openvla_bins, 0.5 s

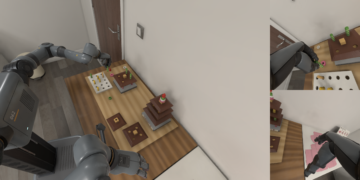R -23 282 506, -5 64 76, 100 8 0, 96, tips 17 -13 122, 29 106 123, 6 107 125, -18 107 121. L -219 -189 1039, -5 62 78, -59 61 -53, 5, tips 17 -36 123, 25 -59 124, 6 -54 124, -13 -41 60. Base. Camera 1664, 5 -64 -77

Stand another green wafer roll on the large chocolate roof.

129 127 128 128 128 128 255 128 128 128 128 128 128 128 128 128 128 128 128 182 143 119 127 134 134 1 128 128 128 128 128 128 128 128 128 128 128 128 128 128 128
